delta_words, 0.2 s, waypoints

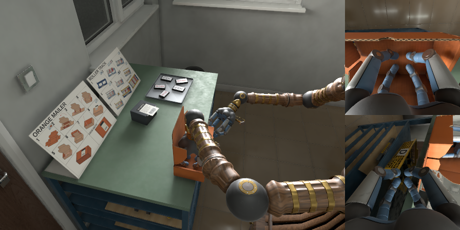R 219 1005 954, -65 42 -63, -71 -64 30, 20, tips 0 -21 179, 20 0 179, 0 20 178, -20 0 179. L 78 942 706, 0 100 0, 48 0 -88, 36, tips 0 28 179, 28 0 179, 1 -28 179, -28 1 179. Base. Camera 1783, -1 67 74, 100 2 0

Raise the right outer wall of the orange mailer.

R left 1 up 2 open 2t500500500i500500500m500502500r499500500 L right 2 down 13 near 2 tipnear 1 tipright 2 open 4t500501501i500499501m500498501r496498503 B500500500
